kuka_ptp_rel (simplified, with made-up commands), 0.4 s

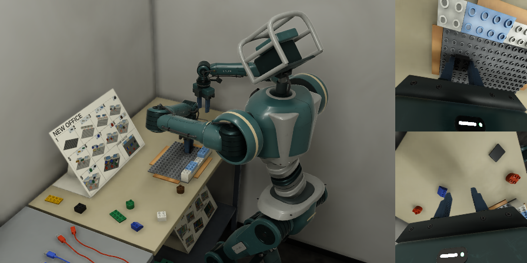R joints 85 30 -88 69 -95 88 -45, 572 -197 106, 0 -1 -100, -99 10 0, 46. L joints 86 13 -107 85 -92 72 92, 459 17 25, 1 0 -100, -34 94 0, 31. Torso joints 377. Base. Camera -674 1156 1103, 59 -62 -52, -72 -69 1

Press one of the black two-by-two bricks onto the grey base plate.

R: PTP_REL {A1 -0.04, A2 0.15, A3 -0.02, A4 0.37, A5 -0.08, A6 -0.07, A7 0.22}
L: PTP_REL {A1 1.30, A2 -0.04, A3 -0.70, A4 0.65, A5 1.00, A6 -0.24, A7 0.32}
L: GRIP(45.6)
SET_torso({t1 1.1})
